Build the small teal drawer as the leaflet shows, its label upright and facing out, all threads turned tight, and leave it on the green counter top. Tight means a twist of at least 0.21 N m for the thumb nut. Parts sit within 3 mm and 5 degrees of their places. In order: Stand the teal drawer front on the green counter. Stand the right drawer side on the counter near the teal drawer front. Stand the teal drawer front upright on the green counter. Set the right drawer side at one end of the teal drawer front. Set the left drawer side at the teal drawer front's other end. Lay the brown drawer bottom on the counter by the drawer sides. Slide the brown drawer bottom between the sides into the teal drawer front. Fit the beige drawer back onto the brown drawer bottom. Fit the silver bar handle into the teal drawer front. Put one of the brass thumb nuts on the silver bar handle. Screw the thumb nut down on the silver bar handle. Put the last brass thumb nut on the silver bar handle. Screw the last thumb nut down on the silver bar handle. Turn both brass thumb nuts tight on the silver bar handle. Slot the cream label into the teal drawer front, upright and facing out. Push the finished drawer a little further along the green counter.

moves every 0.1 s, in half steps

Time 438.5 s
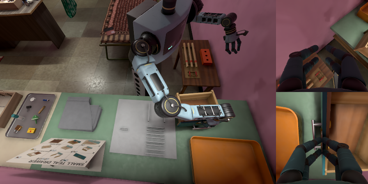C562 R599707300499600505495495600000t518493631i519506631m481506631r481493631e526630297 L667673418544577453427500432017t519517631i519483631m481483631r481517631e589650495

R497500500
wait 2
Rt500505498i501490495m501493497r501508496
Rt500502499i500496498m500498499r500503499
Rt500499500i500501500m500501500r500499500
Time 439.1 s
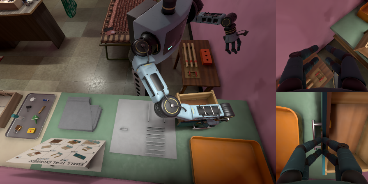C562 R599707300500600504494496600000t518493631i519506631m481507631r481493631e525630297 L667673418544577453427500432017t519517631i519483631m481483631r481517631e589650495

Rt500497500i500503500m500503500r500497500
Rt500495500i500505500m500505500r500495500
Rt500490500i500511500m500510500r500490500
Rt500493500i500508500m500507500r500492500
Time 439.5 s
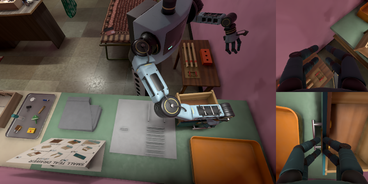C562 R599707300500600504494496600005t518489631i519510631m481511631r481489631e525630297 L667673417544577453427500432017t519517631i519483631m481483631r481517631e589650495

Rm500505500r500495500
hold
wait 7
R497496500
R497482500
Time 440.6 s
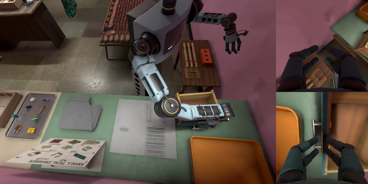C562 R599707300500600504494496600018t518483631i519517631m481517631r481483631e525630297 L667673417544577453427500432017t519517631i519483631m481483631r481517631e589650495

R497466497e499480492
R499452486
R498444475
R498446465
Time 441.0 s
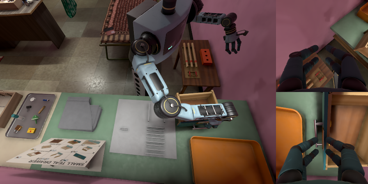C562 R599700298500600504494496600018t518483631i519517631m481517631r481483631e525626295 L667673418544576453427500432017t519517631i519483631m481483631r481517631e589650495

R499454460
R499470470
hold
hold
